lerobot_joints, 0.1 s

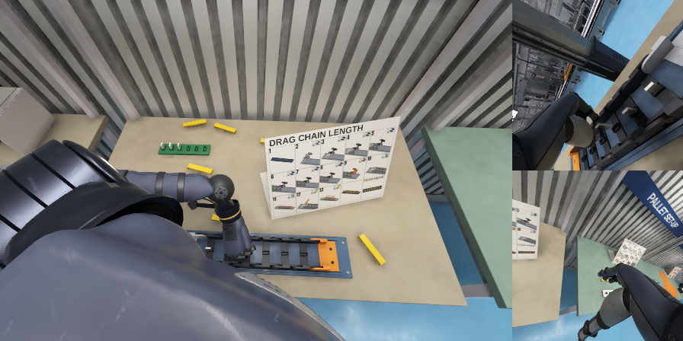R joints 79 98 -69 120 -98 65 -155, 440 -440 422, 0 0 -100, 100 0 0, 96, tips 15 -12 123, 21 106 124, 4 106 125, -13 107 122, -28 104 102. L joints -4 51 -46 118 77 -66 -121, 201 136 67, 18 -36 -91, 86 51 -3, 0, tips 15 -40 124, 16 -54 126, 7 -45 63, -10 -42 56, -22 -42 51. Torso joints 916. Base. Camera 106 36 752, 43 28 -86, 55 -84 0
{"right_j1.pos": 79.3, "right_j2.pos": 97.7, "right_j3.pos": -68.7, "right_j4.pos": 119.6, "right_j5.pos": -98.2, "right_j6.pos": 64.5, "right_j7.pos": -155.1, "right_grip.pos": 100, "right_thumb_x.pos": 15.0, "right_thumb_y.pos": -12.1, "right_thumb_z.pos": 123.1, "right_index_x.pos": 21.1, "right_index_y.pos": 105.7, "right_index_z.pos": 124.2, "right_middle_x.pos": 4.0, "right_middle_y.pos": 106.3, "right_middle_z.pos": 125.3, "right_ring_x.pos": -12.5, "right_ring_y.pos": 106.7, "right_ring_z.pos": 121.6, "right_little_x.pos": -28.2, "right_little_y.pos": 104.4, "right_little_z.pos": 102.2, "left_j1.pos": -3.8, "left_j2.pos": 51.3, "left_j3.pos": -45.6, "left_j4.pos": 118.0, "left_j5.pos": 77.0, "left_j6.pos": -66.5, "left_j7.pos": -121.3, "left_grip.pos": 0, "left_thumb_x.pos": 15.0, "left_thumb_y.pos": -39.7, "left_thumb_z.pos": 123.8, "left_index_x.pos": 16.2, "left_index_y.pos": -54.3, "left_index_z.pos": 125.5, "left_middle_x.pos": 6.7, "left_middle_y.pos": -45.4, "left_middle_z.pos": 62.8, "left_ring_x.pos": -10.1, "left_ring_y.pos": -42.4, "left_ring_z.pos": 56.1, "left_little_x.pos": -22.0, "left_little_y.pos": -41.9, "left_little_z.pos": 50.7, "t1.pos": 916.4, "forward.pos": 0.0, "left.pos": 0.0, "turn_left.pos": 0.0}

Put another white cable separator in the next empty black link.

{"right_j1.pos": 79.3, "right_j2.pos": 97.8, "right_j3.pos": -68.6, "right_j4.pos": 119.7, "right_j5.pos": -98.2, "right_j6.pos": 64.6, "right_j7.pos": -155.1, "right_grip.pos": 100, "right_thumb_x.pos": 14.9, "right_thumb_y.pos": -12.0, "right_thumb_z.pos": 123.1, "right_index_x.pos": 21.1, "right_index_y.pos": 105.6, "right_index_z.pos": 124.2, "right_middle_x.pos": 3.9, "right_middle_y.pos": 106.3, "right_middle_z.pos": 125.3, "right_ring_x.pos": -12.6, "right_ring_y.pos": 106.7, "right_ring_z.pos": 121.6, "right_little_x.pos": -28.2, "right_little_y.pos": 104.3, "right_little_z.pos": 102.2, "left_j1.pos": -3.4, "left_j2.pos": 50.7, "left_j3.pos": -44.9, "left_j4.pos": 114.0, "left_j5.pos": 82.7, "left_j6.pos": -67.3, "left_j7.pos": -124.7, "left_grip.pos": 0, "left_thumb_x.pos": 17.0, "left_thumb_y.pos": -51.7, "left_thumb_z.pos": 119.3, "left_index_x.pos": 18.2, "left_index_y.pos": -41.8, "left_index_z.pos": 121.2, "left_middle_x.pos": 6.7, "left_middle_y.pos": -44.5, "left_middle_z.pos": 63.1, "left_ring_x.pos": -10.6, "left_ring_y.pos": -41.9, "left_ring_z.pos": 56.7, "left_little_x.pos": -21.6, "left_little_y.pos": -42.0, "left_little_z.pos": 50.6, "t1.pos": 916.4, "forward.pos": 0.0, "left.pos": 0.1, "turn_left.pos": 0.0}
